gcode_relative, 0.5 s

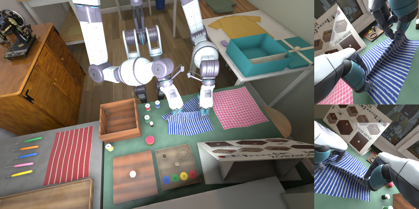R 553 91 79, 0 0 -100, 99 12 0, 0, tips 22 49 152, 25 66 153, 9 55 78. L 549 251 20, 1 0 -100, -98 17 -1, 27, tips 21 -25 153, 22 -91 155, 9 -54 92. Base. Camera 939 -33 745, -56 5 -83, 18 98 -7

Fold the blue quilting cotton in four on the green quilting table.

T1 G91 G1 X1.4 Y0.0 Z-0.2
T2 G91 G1 X0.0 Y0.0 Z0.0 A0.0 B0.0 C0.0 S27.2
T2 M100 (thumb) -0.2 -0.1 0.9
